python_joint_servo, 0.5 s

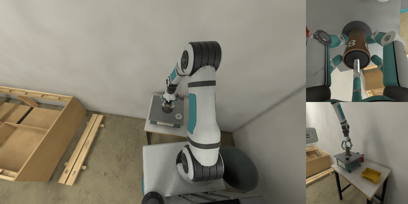R joints 0 41 110 0 29 -93, 555 -2 247, 0 0 -100, -5 100 0, 67, tips 0 -42 147, 40 -13 147, 24 34 146, -24 34 146, -40 -13 146. Torso joints 866. Base. Camera 15 180 1061, 57 -5 -82, -9 -100 0
arm.servo_j([0.006, 0.719, 1.911, 0.002, 0.511, -1.631])
arm.gripper.move(0.067)
arm.move_thumb(0.000, -0.042, 0.147)
arm.move_index(0.040, -0.013, 0.147)
arm.move_middle(0.024, 0.034, 0.146)
arm.move_ring(-0.024, 0.034, 0.146)
arm.move_little(-0.040, -0.013, 0.146)
torso.move(0.866)
base.move(0.000, 0.000, 0.000)

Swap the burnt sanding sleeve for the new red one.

arm.gripper.move(0.035)
arm.move_thumb(0.000, -0.034, 0.146)
arm.move_index(0.028, -0.009, 0.147)
arm.move_middle(0.017, 0.024, 0.147)
arm.move_ring(-0.018, 0.024, 0.147)
arm.move_little(-0.031, -0.010, 0.147)
